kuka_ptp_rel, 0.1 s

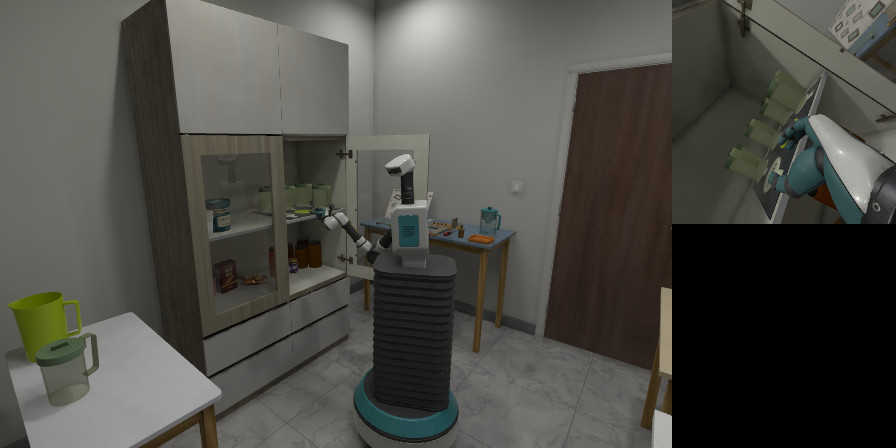R joints 32 13 114 128 65 -48, 620 -359 1144, 96 -23 17, -24 -97 0, 44, tips 15 17 124, 24 76 125, 6 76 125, -10 40 66, -21 39 59. Torso joints 299. Base. Camera -70 1698 1558, 25 -94 -23, -97 -25 -1

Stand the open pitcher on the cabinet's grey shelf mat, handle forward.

PTP_REL {A1 -0.03, A2 0.12, A3 0.04, A4 0.10, A5 0.06, A6 0.06}
GRIP(44.1)
SET_base({forward 10.4, left 26.0, turn_left 3.26})
